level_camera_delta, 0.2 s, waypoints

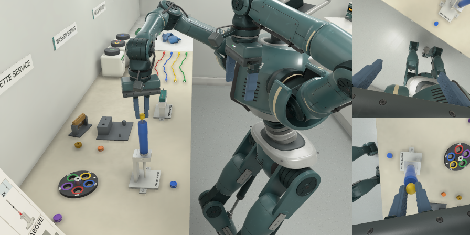R -103 483 872, -1 100 1, -97 0 -25, 18. L 166 331 753, 0 100 0, -25 0 97, 110. Base. Camera 752, 1 49 87, 100 -1 0

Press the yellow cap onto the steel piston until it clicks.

R500504499500501499483 L500499500500500501500 B500500500
